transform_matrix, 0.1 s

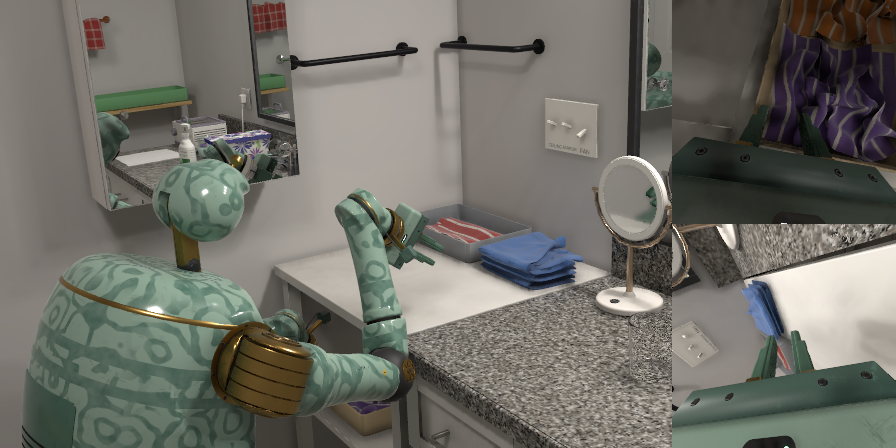R 685 -58 981, 82 -5 -57, -54 22 -81, 21. L 695 284 605, 64 0 -77, -21 -96 -17, 44. Base. Camera -456 -1134 1508, 62 74 -28, 75 -66 -7
right matrix: -0.171 -0.544 0.821 0.685 -0.973 0.225 -0.054 -0.058 -0.155 -0.808 -0.568 0.981; gripper: 0.021
left matrix: 0.743 -0.208 0.636 0.695 -0.271 -0.962 0.002 0.284 0.611 -0.174 -0.772 0.605; gripper: 0.044
base: 0.000 0.000 0.000

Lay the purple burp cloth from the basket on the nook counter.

left matrix: 0.752 -0.211 0.624 0.702 -0.246 -0.969 -0.030 0.285 0.611 -0.131 -0.781 0.594
